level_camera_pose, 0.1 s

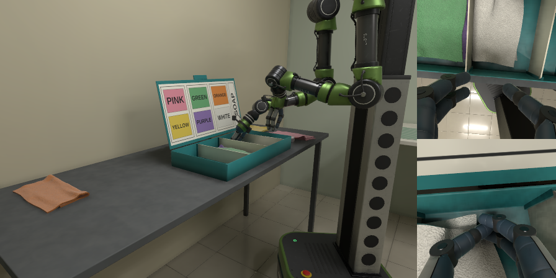R 138 374 1482, -38 85 38, 63 -6 77, 0, tips 0 0 142, 12 -2 144, -12 1 144. L 304 246 1282, -12 99 7, 63 2 78, 44, tips 0 31 145, 12 -30 146, -12 -30 146. Base. Camera 399, 0 23 97, 100 0 0
R534593621462585538563494577000t500500500i500500500m500500500 L576562570488599507563502578044t500500500i500500500m500500500 B500500500

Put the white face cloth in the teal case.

R532594620462585538563494577000t500521486i500481488m500483491 Li500499500
